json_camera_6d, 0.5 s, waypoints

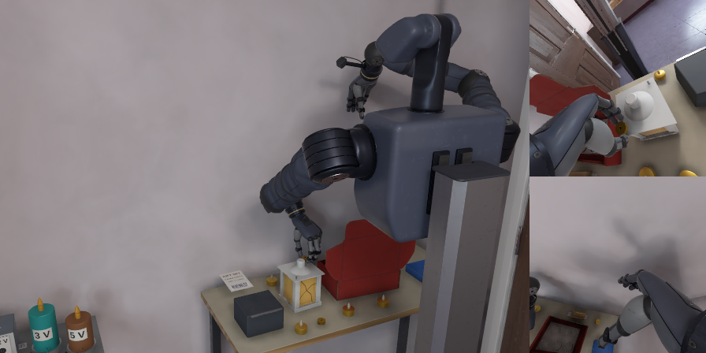R 297 -210 1666, -1 95 32, -16 -32 93, 96, tips 15 -12 123, 21 106 124, 4 106 125, -13 107 122, -28 104 102. L 134 264 1702, 0 94 33, -67 -25 70, 26, tips 15 -26 124, 24 -68 125, 6 -67 125, -10 -41 66, -21 -39 59. Camera 1721, 0 -95 -33
{"right": {"position": [0.297, -0.210, 1.666], "rotation": [-0.987, 0.047, -0.156, -0.163, -0.321, 0.933], "gripper": 0.096, "thumb": [0.015, -0.012, 0.123], "index": [0.021, 0.106, 0.124], "middle": [0.004, 0.106, 0.125], "ring": [-0.013, 0.107, 0.122], "little": [-0.028, 0.104, 0.102]}, "left": {"position": [0.134, 0.264, 1.702], "rotation": [-0.741, 0.220, -0.634, -0.671, -0.246, 0.699], "gripper": 0.026, "thumb": [0.015, -0.026, 0.124], "index": [0.024, -0.068, 0.125], "middle": [0.006, -0.067, 0.125], "ring": [-0.010, -0.041, 0.066], "little": [-0.021, -0.039, 0.059]}}

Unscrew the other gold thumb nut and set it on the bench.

{"right": {"position": [0.296, -0.210, 1.665], "rotation": [-0.987, 0.048, -0.156, -0.163, -0.321, 0.933], "gripper": 0.096, "thumb": [0.015, -0.012, 0.123], "index": [0.021, 0.106, 0.124], "middle": [0.004, 0.106, 0.125], "ring": [-0.013, 0.107, 0.122], "little": [-0.028, 0.104, 0.102]}, "left": {"position": [0.133, 0.264, 1.702], "rotation": [-0.748, 0.211, -0.629, -0.663, -0.248, 0.706], "gripper": 0.026, "thumb": [0.015, -0.026, 0.124], "index": [0.024, -0.067, 0.125], "middle": [0.006, -0.066, 0.125], "ring": [-0.010, -0.041, 0.065], "little": [-0.021, -0.039, 0.060]}}
